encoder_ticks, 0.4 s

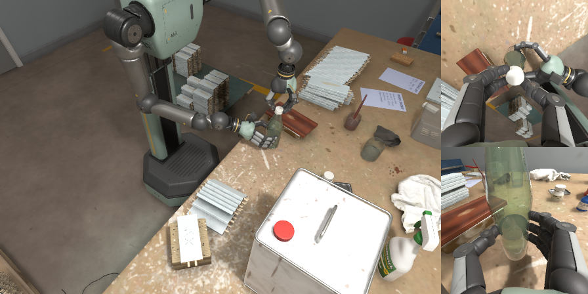R joints -3 -2 -7 102 -24 -25 92, 621 -30 68, 82 50 -27, 51 -86 0, 47, tips 0 -34 144, 23 31 146, 0 30 146, -23 30 146. L joints 113 -6 -123 61 -69 37 -158, 621 -17 218, 0 1 -100, -71 -71 -1, 17, tips 0 18 144, 23 -17 146, 0 -17 146, -23 -84 143. Torso joints 761. Camera 910 -822 938, -37 53 -76, 81 58 1
2010,2027,1964,3211,1770,1764,3091,47,0,-34,144,23,31,146,0,30,146,-23,30,146,3337,1977,643,2742,1259,2467,251,17,0,18,144,23,-17,146,0,-17,146,-23,-84,143,761

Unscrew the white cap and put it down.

2009,2027,1963,3210,1771,1765,3089,32,0,-7,135,23,15,142,0,14,142,-23,14,142,3323,1979,675,2728,1225,2443,384,2,0,-10,130,23,7,136,0,6,136,-23,-89,140,761
